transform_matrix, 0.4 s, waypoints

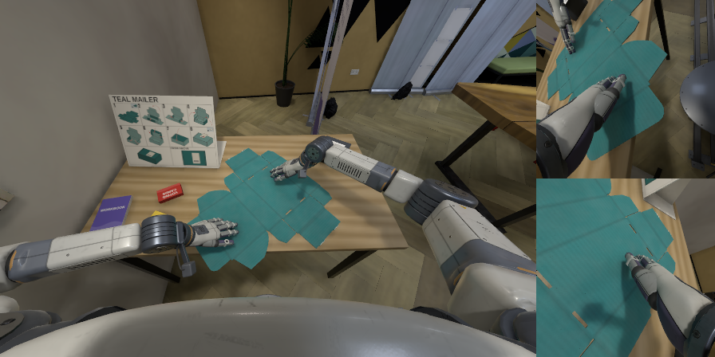R 578 -108 789, -10 -19 -98, 49 85 -22, 32, tips 55 104 74, 27 143 97, 5 158 95, -18 146 97, -40 123 85. L 307 194 788, -13 17 -98, -64 74 21, 32, tips 55 -104 75, 27 -144 96, 0 -158 96, -17 -145 97, -40 -123 85. Base. Head 0 52. Camera 123 1 1401, 62 0 -79, 0 -100 0
right matrix: -0.867 0.488 -0.099 0.578 0.498 0.846 -0.192 -0.108 -0.011 -0.216 -0.976 0.789; gripper: 0.032; thumb: 0.055 0.104 0.074; index: 0.027 0.143 0.097; middle: 0.005 0.158 0.095; ring: -0.018 0.146 0.097; little: -0.040 0.123 0.085
left matrix: -0.760 -0.637 -0.126 0.307 -0.650 0.742 0.167 0.194 -0.013 0.209 -0.978 0.788; gripper: 0.032; thumb: 0.055 -0.104 0.075; index: 0.027 -0.144 0.096; middle: 0.000 -0.158 0.096; ring: -0.017 -0.145 0.097; little: -0.040 -0.123 0.085
base: 0.000 0.000 0.000
head: 0.001 0.907

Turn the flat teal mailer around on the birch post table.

right matrix: -0.867 0.482 -0.128 0.548 0.499 0.838 -0.221 -0.167 0.000 -0.256 -0.967 0.783; gripper: 0.016; index: 0.027 0.144 0.097; middle: 0.005 0.143 0.112; ring: -0.017 0.144 0.099; little: -0.040 0.122 0.085
left matrix: -0.765 -0.623 -0.164 0.329 -0.644 0.739 0.199 0.206 -0.003 0.258 -0.966 0.783; gripper: 0.016; index: 0.027 -0.144 0.097; middle: 0.010 -0.142 0.113; ring: -0.018 -0.145 0.097; little: -0.040 -0.123 0.086
